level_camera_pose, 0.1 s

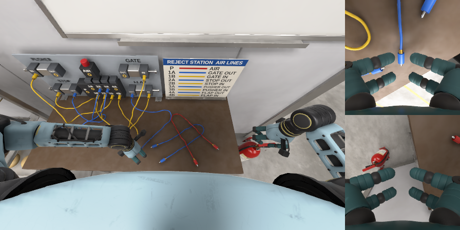R 391 544 163, 0 100 0, -95 0 31, 20, tips 19 -18 109, 19 18 109, -19 18 109, -19 -18 109. L -180 641 138, 0 100 0, 73 0 -69, 20, tips 19 18 109, 19 -18 109, -19 -18 109, -19 18 109. Base. Head 1 62. Camera 675, 0 88 47, 100 0 0
R598636291500600500405500531020t500500500i500500500m500500500r500500500 L455660284500600500573500431020t500500500i500500500m500500500r500500500 B500500500 E500500

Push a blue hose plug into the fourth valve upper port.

Rt500499499 L457666288500600500574500433021
